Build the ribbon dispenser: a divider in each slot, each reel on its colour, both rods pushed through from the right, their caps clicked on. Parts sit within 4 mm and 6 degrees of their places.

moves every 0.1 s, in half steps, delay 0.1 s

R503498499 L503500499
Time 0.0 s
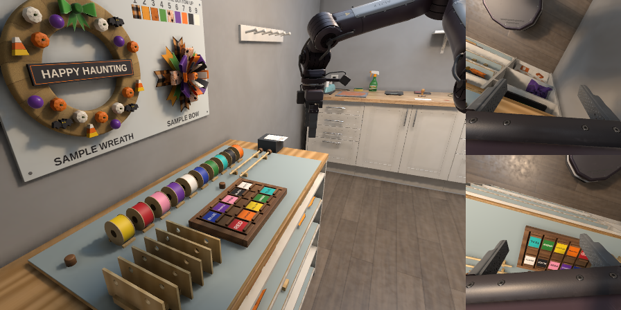C522 R558562446500600500483500401110e629474424 L528552249500600500483500401110e585472200

B502498498
B506491494
B512482488
R499504506 L499498506 B517473482
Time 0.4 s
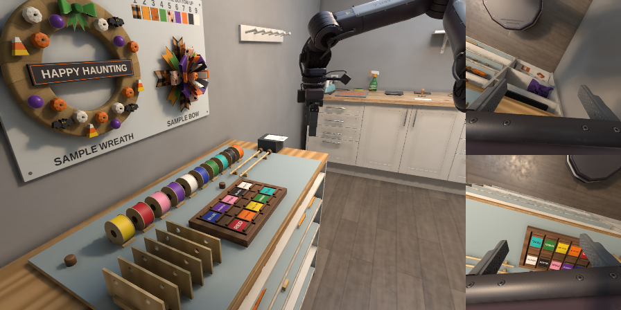C522 R559562447500600500482500402110e629474425 L527552251500600500482500402110e583472202

B523465476
B527458471
B530452468
B532448465
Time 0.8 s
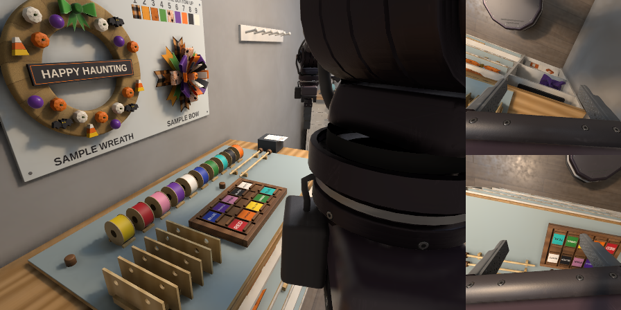C522 R562562472500600500474500403110e630475441 L515552279500600500474500403110e569471221

B534445463
B535444462
B535444462
B534446463
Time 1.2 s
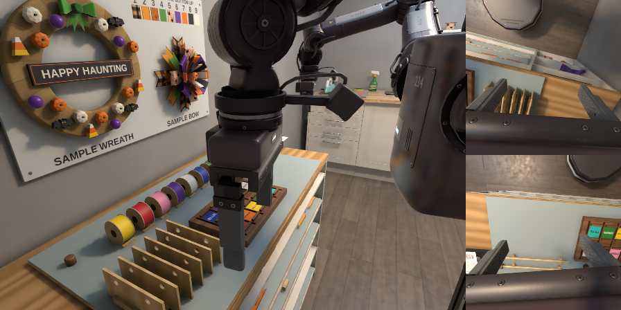C522 R572562505500600500463500407110e635474466 L502552318500600500464500407110e550472254

B532449465
B529454469
B525460473
B521467477
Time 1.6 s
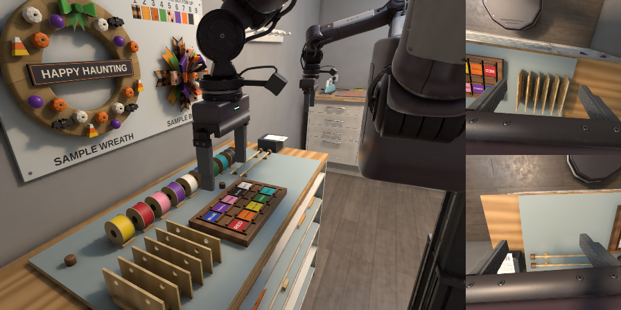C522 R583563534500600499454499411110e643474488 L495552356500600499454500411110e535472287

B517474482
B512483488
B505492495
hold
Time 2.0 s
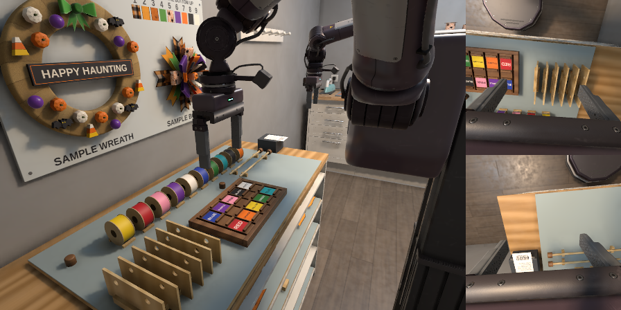C522 R589563547500600500450500414110e648474500 L493552373500600499450500413110e529472305

hold
hold
hold
hold
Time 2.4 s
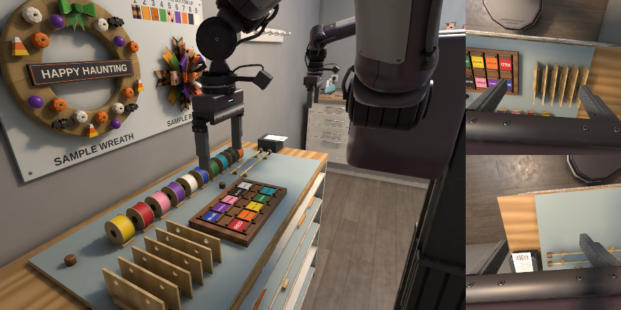C522 R589562545500600500450500413110e648474500 L493552371500600500450500413110e529472306

hold
hold
hold
hold
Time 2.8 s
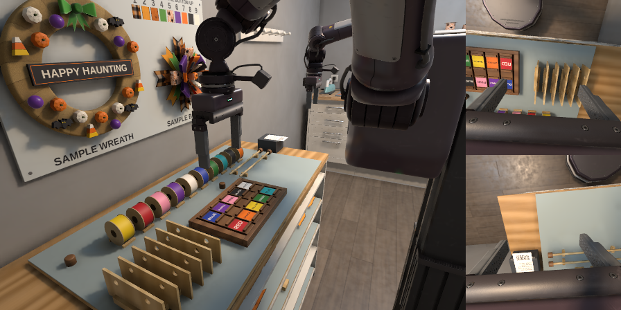C522 R589563546500600500450500413110e647475501 L493552373500600500450500413110e528472306

hold
L499500497
L497500497502502501500
L494498493504506502500
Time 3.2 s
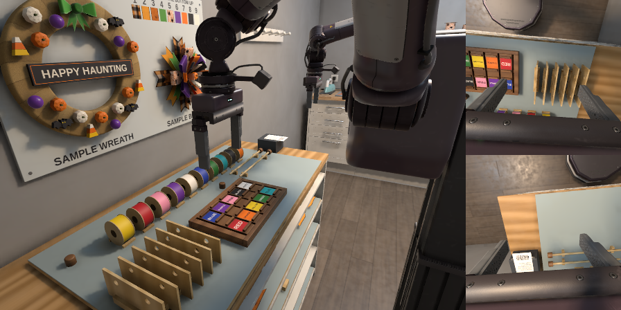C522 R589562546500600500450500413110e647474501 L493552372500600500450500414110e528472306

L490498489505508502500
L485498484506510505500
L481500480508514506500
L478502477508518506500e513518477
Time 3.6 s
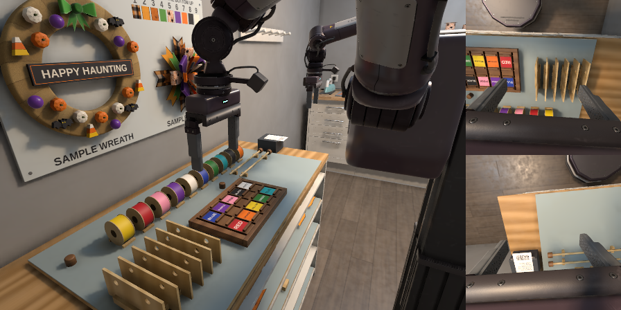C522 R589562546500600500450500413110e648474501 L490552371498600504445502417110e529474303

L476504476510520507500e514522474
L473506477511524509500
L473510477511528509500
L475514478510532511500
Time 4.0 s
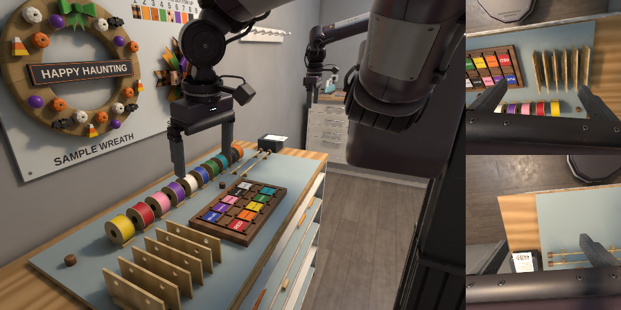C522 R589562546500600500450500413110e647474501 L484553366494599512432505427110e532481296

L474518479511536514500e503554469
L476524485511542514500e498560471
L477528492509546515500e493558477
L478532499508548517500e489560482
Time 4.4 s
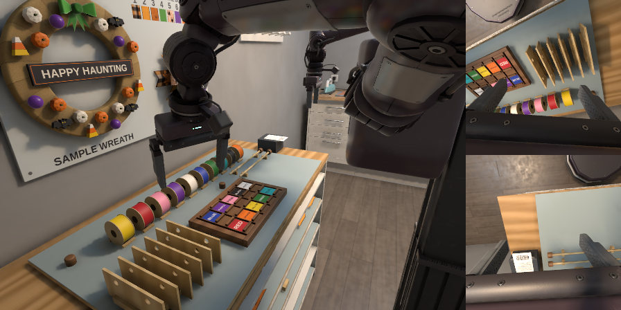C522 R589562546500600500450500413110e647474501 L478558362490597524412503452110e533492289

L481536509507552519500e482566487
L483538518504558520500e475564493
L486540526503562523500e469566501
L487540534500564524500e465560504
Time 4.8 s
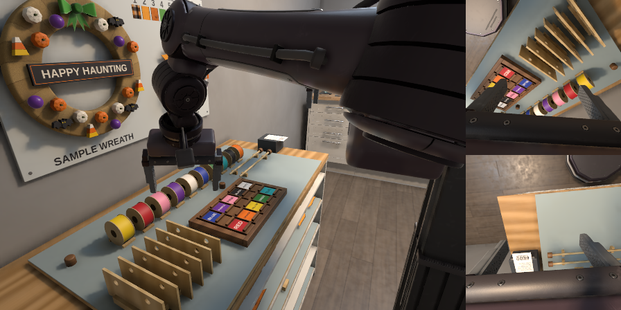C522 R589562546500600500450500413110e647475501 L473566365489594533401491492110e530505286

L490538542499566526500e459556512
L493538545496568527500e456550519
L491532549493570530500e453540527
L495530550488572530500e451534530
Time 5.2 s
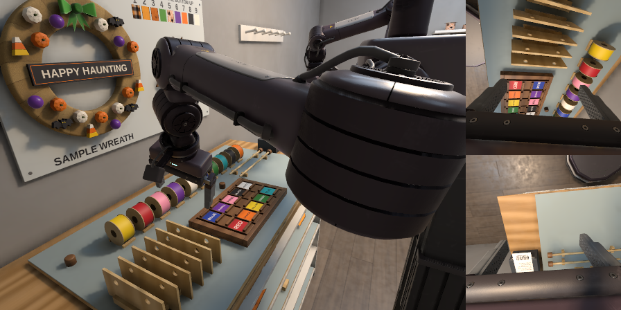C522 R589562546500600500450500413110e647475501 L470575375489592538413473542110e522518288

Re497498501 L495526550488572530500e451522535
L494522548486570531500e453514536
L493518543483570532500e451508539
L494516537481568531500e456500539
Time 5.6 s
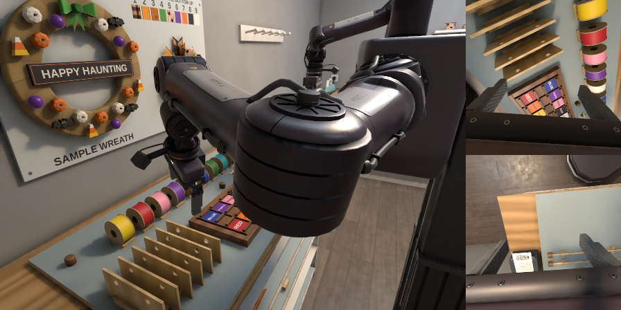C522 R589562546500600500450500413110e647474501 L469581386487593535455464582110e512523296

L489512533480562530500e461492537
L489508528480558528500e464488536
Re497502503 L490504522479554526500e469484534
Re497504503 L489502515480548524500e473482534
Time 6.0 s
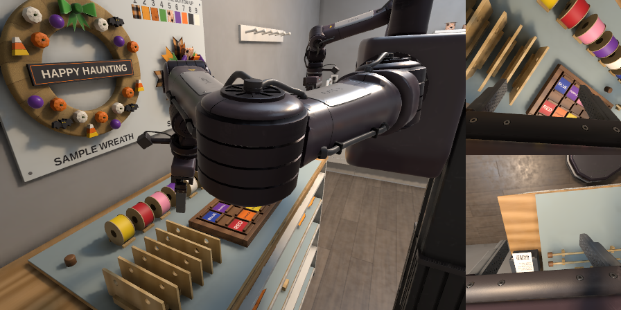C522 R589562546500600500450500413110e648474501 L467583392483594528500471596110e503521304

L486500511481544522500e479484528
L488498508483538518500e482484525
L489496504484530517500e485482524
L490498502485524513500e486486520
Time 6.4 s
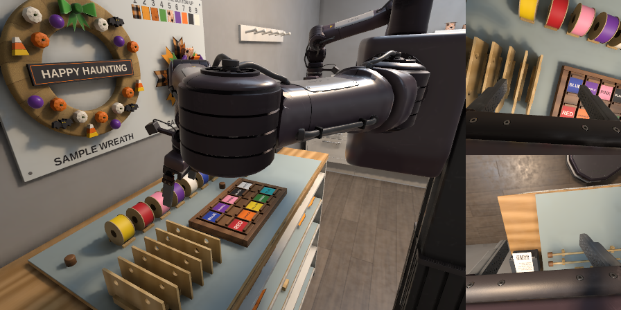C522 R589562546500600500450500413110e648474501 L463584396475594521539490592110e499518310

L493496501490518508500e491488516
L496496500493512506500
hold
L499498497499502502500
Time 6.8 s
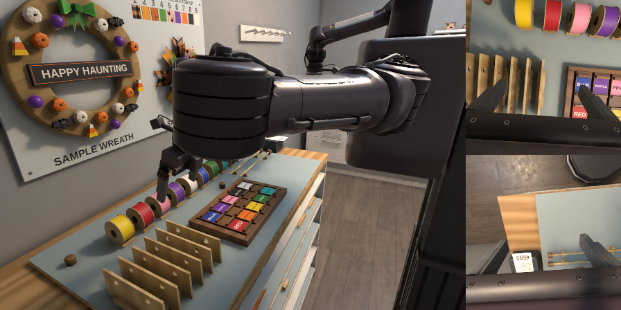C522 R589562546500600500450500413110e648475501 L462583396471594517550500587110e497515313

L502500496
L502500496
hold
hold
hold
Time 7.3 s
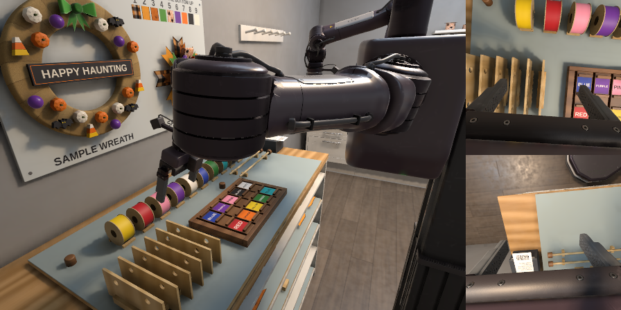C522 R589562546500600500450500413110e648475501 L461583396470594517550500586110e497515313

L503498497
hold
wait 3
R502502501499496502500
R505506504500492504500
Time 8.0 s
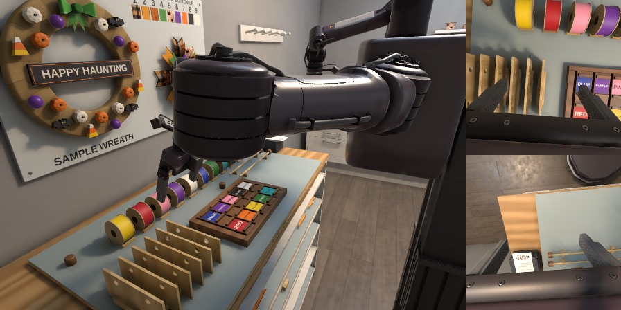C522 R589562546500600500450500413110e648475501 L462583396470594517550500586110e497515313

R508510506501488507500e516520509
R507514508500484509500e521530512
R507518510499478511500e522534514
R504524511500474513500e524540515
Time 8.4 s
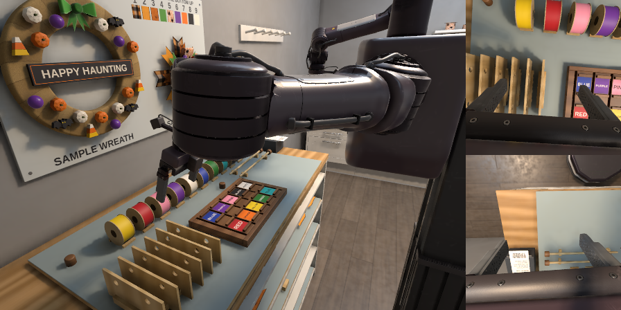C522 R590565548495600500458498409110e651479502 L462583396471594517550500586110e497515313

R499532511500468513500e525550518
R494538508502462514500e521558521
R487542505504458515500e519564522
R478548501505452518500e513570524
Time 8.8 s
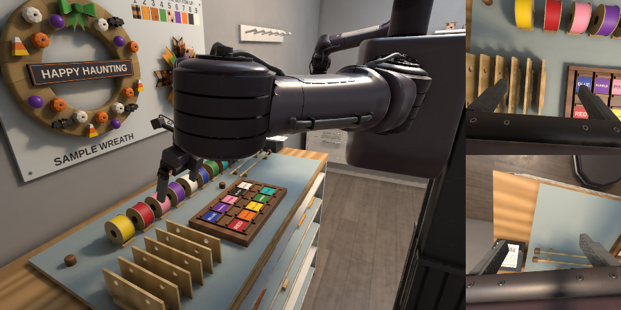C522 R590572550485599497481495402110e657489505 L462583396471594517550500586110e497515313

R467552496507448519500e505576527
R453552492510442518500e496576529
R438550487512436517500e483576532
R427548482515432516500e473578534
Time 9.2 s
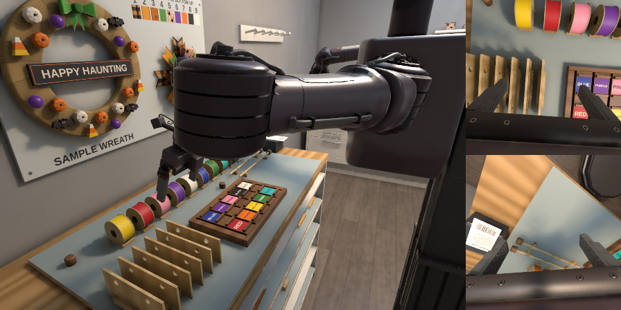C522 R582583551474596494522500402110e659504510 L462583396470594517550500586110e497515313

R417542475519428515500e462574535
R408534471522424514500
R402526468526422514500
R399518465529420513500e434546529
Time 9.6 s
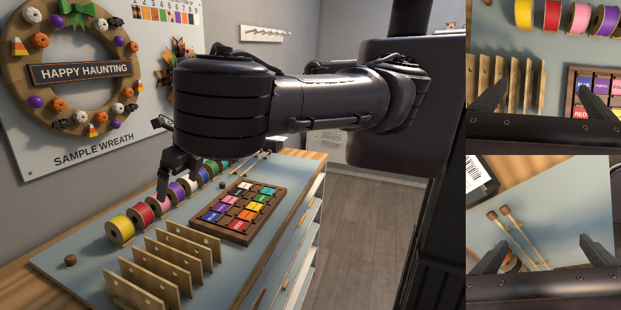C522 R564593546467594490568516429110e651520517 L462583396470594517550500586110e497515313

R397506466532420512500e427530526
R397496466535420510500e422520521
R408494466537424506500e418510520
R415488470539426502500e418498515
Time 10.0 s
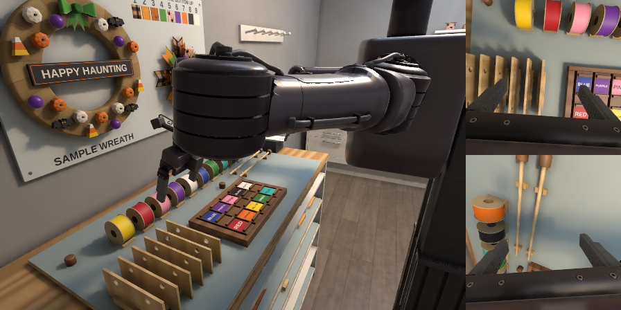C522 R541596540465593492593534487110e636527523 L462583396470594517550500586110e497515313

R421480475541430501500e423490511 L502498496
R430476481539434500500e427486506
R439474485538440498500e430478503
R446470488537446497500e438474500
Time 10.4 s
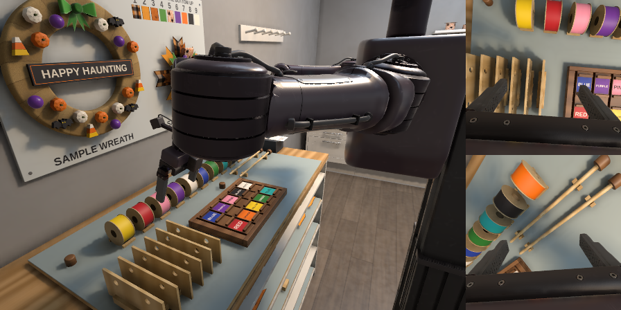C522 R523592534467594501584529546110e620525525 L461583396470594517550500586110e497515313

R453470492533454495500e444478497
R463472494528460495500e452482495
R471476496524468496500e463478494
R479480497520476496500
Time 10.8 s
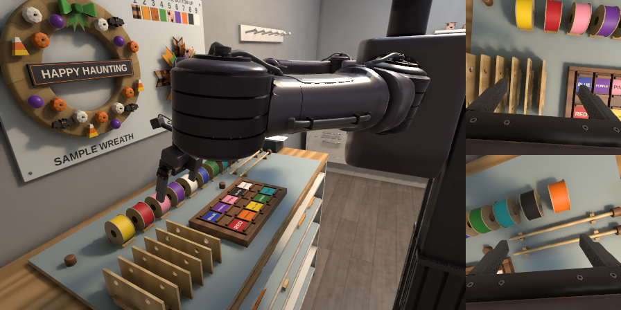C522 R512586533468594513561510578110e608520525 L461583396470594517550500586110e497515313

R487484499514484498500
R494490499507492499500
hold
R503498499
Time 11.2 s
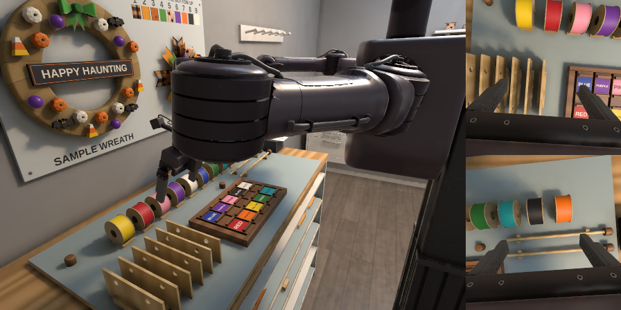C522 R508583533468593519550500586110e604517524 L461583396471594517550500586110e497515312

hold
hold
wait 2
R503498497
hold
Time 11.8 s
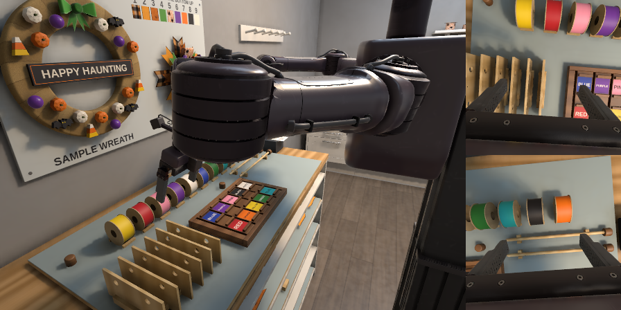C522 R508583533468593519550500586110e604517524 L461583396471594517550500586110e497515312

hold
L503500499500500500460
R503498499 L503512499500500500460
L503528499500500500460
R503498499 L501550498
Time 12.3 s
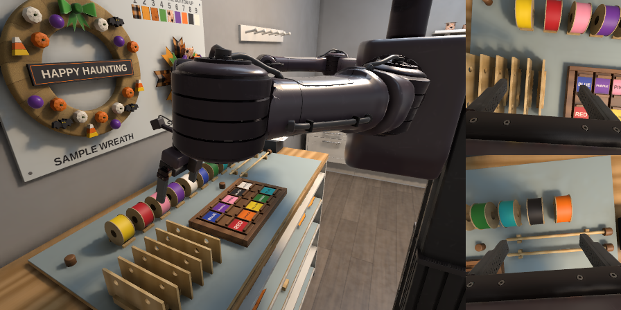C522 R509583533468593519550500586110e604517524 L462584396471594517550500586110e497515313

L501570498
L503574499502500501460
L503566499502500501460e495512506
L503548497500500500460e494506508
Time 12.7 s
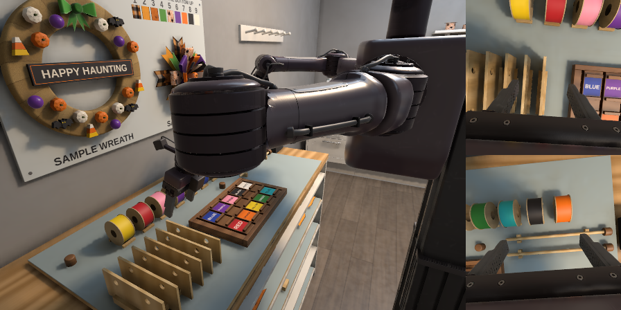C522 R509583533468593519550500586110e604517524 L461598396471594517550500586067e497520313

L501526498500500500471
L503512499
hold
hold
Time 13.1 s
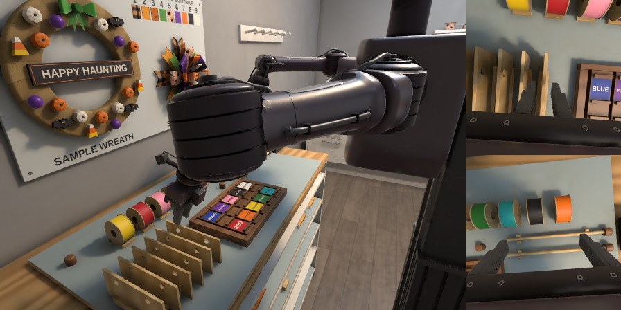C522 R509583533468593519550500586110e604517525 L461606396471594517550500586024e496521314

hold
hold
hold
L502496501
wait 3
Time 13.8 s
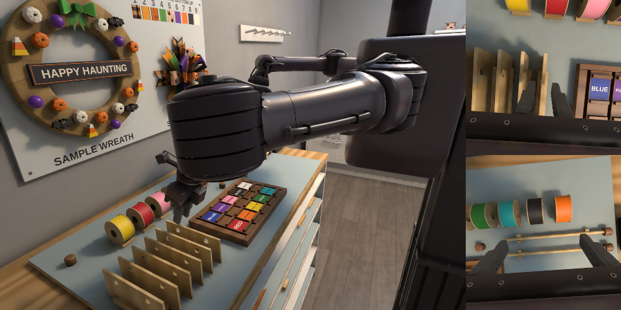C522 R509583533468593519550500586110e604517524 L462605396471594517550500586024e496521314

L503510497
L506524496
L506542496501500503500
L505550498
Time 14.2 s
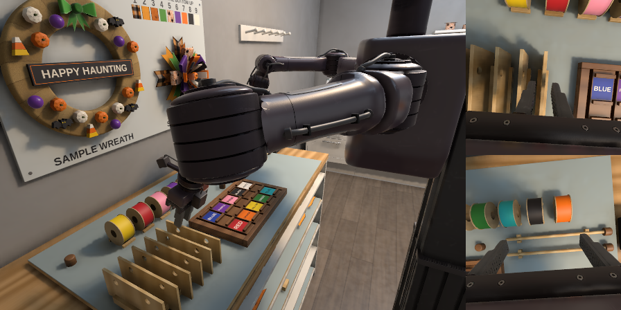C522 R509583533468593519550500586110e604517524 L462609396471594517550500586024e496522314

L503540497
L503524499500498500476
L503510499
L503502499500500500500
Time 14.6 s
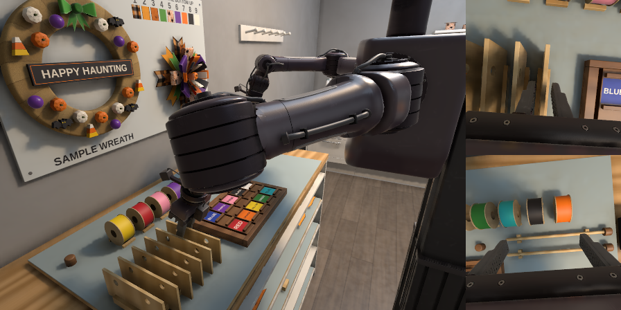C522 R509583533468593519550500586110e604517525 L462617396470594517550500587024e496525315

hold
hold
hold
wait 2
L503484499
